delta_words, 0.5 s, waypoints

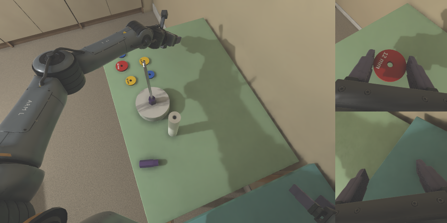R 442 540 -74, -1 80 60, 91 25 -33, 94. L 26 586 635, 40 61 68, 86 0 -50, 63. Base. Head 19 69. Camera 658, 0 93 36, 100 0 0

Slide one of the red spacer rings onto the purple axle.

R right 0 L left 53 up 154 near 98 cw 20 close 10 B500500500
